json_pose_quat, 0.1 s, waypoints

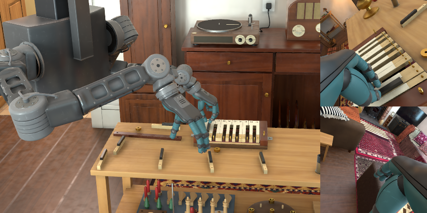R 588 -61 345, 0 0 -100, 100 0 0, 96, tips 15 -12 123, 21 106 124, 4 106 125, -13 107 122. L 205 566 76, 0 -1 -100, -86 -51 0, 3, tips 16 -38 123, 23 -57 125, 6 -57 124, -10 -40 65. Base. Camera 1409 -1121 1019, -60 69 -39, 76 64 -4
{"right": {"position": [0.588, -0.061, 0.345], "rotation": [0.000, -0.707, -0.707, 0.000], "gripper": 0.096, "thumb": [0.015, -0.012, 0.123], "index": [0.021, 0.106, 0.124], "middle": [0.004, 0.106, 0.125], "ring": [-0.013, 0.107, 0.122]}, "left": {"position": [0.205, 0.566, 0.076], "rotation": [0.003, 0.868, -0.497, 0.001], "gripper": 0.003, "thumb": [0.016, -0.038, 0.123], "index": [0.023, -0.057, 0.125], "middle": [0.006, -0.057, 0.124], "ring": [-0.010, -0.040, 0.065]}, "base": [0.000, 0.000, 0.000]}

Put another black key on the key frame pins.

{"right": {"position": [0.587, -0.060, 0.345]}, "left": {"position": [0.204, 0.566, 0.075], "gripper": 0.008, "thumb": [0.015, -0.035, 0.124], "index": [0.023, -0.058, 0.125], "middle": [0.006, -0.058, 0.125]}}
